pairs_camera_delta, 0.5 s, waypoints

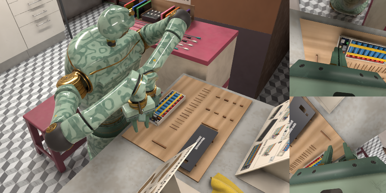R -14 114 949, 8 74 66, -91 33 -25, 34. L 26 76 1100, 9 75 66, 64 -55 53, 2. Base. Camera 851, -8 -75 -66

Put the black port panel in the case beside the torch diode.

R: position x=+0 y=+1 z=+0 rotation rx=+0.1 ry=-0.1 rz=-0.5 | L: position x=+0 y=+3 z=+4 rotation rx=-2.2 ry=+1.3 rz=-1.1 grip=-2 | base forward=+0 left=+0 turn_left=+0.0
